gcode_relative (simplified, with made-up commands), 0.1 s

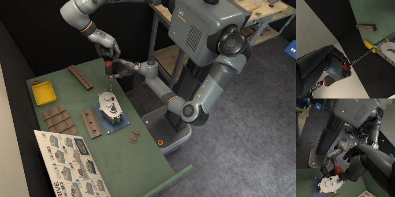R 471 -118 1232, 0 0 -100, -81 59 0, 46, tips 17 16 124, 26 78 125, 6 78 124, -13 40 67. L 473 -120 1096, 99 5 -10, -5 100 6, 15, tips 17 -28 124, 25 -60 124, 6 -59 124, -14 -61 120. Base. Camera 685 491 1807, -36 -45 -82, -85 51 10

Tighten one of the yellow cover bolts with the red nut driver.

T1 G91 G1 X0.0 Y0.0 Z0.0 A0.0 B0.0 C0.0 S46.0
T2 G91 G1 X0.1 Y-0.4 Z-1.5 A-0.1 B-0.1 C-1.4 S0.0
